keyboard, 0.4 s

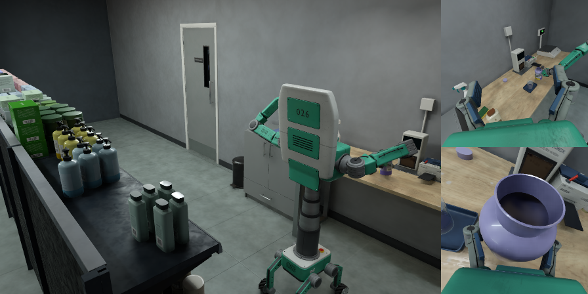R 1266 1011 2303, 68 50 54, 67 -12 -73, 84. L 720 549 2571, 99 14 -10, -9 -7 -99, 116. Base. Camera 1109, 0 34 94, 100 1 0

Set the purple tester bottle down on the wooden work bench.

R> d4 f17 s8 i4 j4 x10
